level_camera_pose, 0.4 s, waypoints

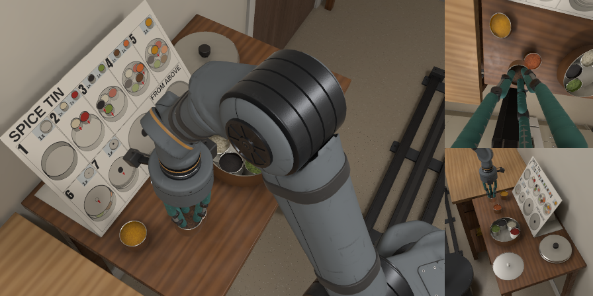R -62 796 352, 0 100 0, -37 0 93, 31. Camera 914, 0 85 53, 100 0 0
R485699338500600500463500593031

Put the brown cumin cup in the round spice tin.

R501699359500600500464500593032
